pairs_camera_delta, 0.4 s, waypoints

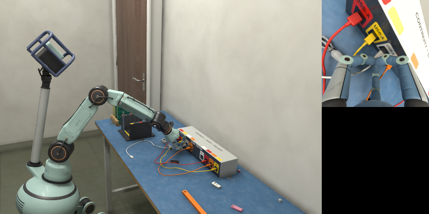R 123 232 1807, 55 63 54, 69 1 -72, 0, tips 0 -9 133, 5 3 131, -7 6 134. Base. Camera 1669, 2 -94 -34

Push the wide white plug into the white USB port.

position x=+5 y=-1 z=+2 rotation rx=+0.1 ry=+0.1 rz=-0.1 grip=+6 thumb thumb_x=+0 thumb_y=+16 thumb_z=-13 index index_x=-17 index_y=-10 index_z=-17 middle middle_x=+20 middle_y=-13 middle_z=-20 | base forward=+0 left=+0 turn_left=+0.0
